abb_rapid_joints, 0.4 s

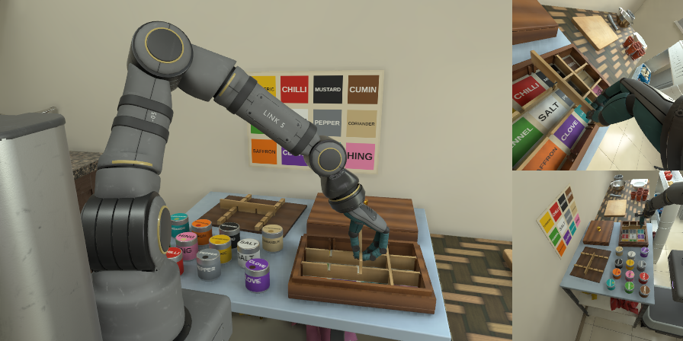R joints -16 31 -65 120 31 24 18, 351 -300 84, 5 17 -98, 14 -98 -16, 0, tips 13 31 105, 17 44 104, 4 43 101. Torso joints 517. Base. Camera -365 -323 478, 91 29 -30, 29 -95 -3
MoveAbsJ [-15.8,30.6,-65.2,120.3,30.6,23.8,17.6], vmax, fine, tool0;
g_MoveTo 0.2;
Set_thumb [13.5,30.8,104.8];
Set_index [17.1,44.0,103.5];
Set_middle [4.3,43.3,101.0];
Set_torso [516.9];
Set_base [0.0,0.0,0.0];

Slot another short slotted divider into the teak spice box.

MoveAbsJ [-12.4,32.0,-61.7,119.7,32.7,23.3,16.0], vmax, fine, tool0;
g_MoveTo 0.0;
Set_thumb [14.2,42.0,102.2];
Set_index [17.3,38.2,101.0];
Set_middle [4.3,39.7,99.5];
Set_base [0.1,0.0,0.0];
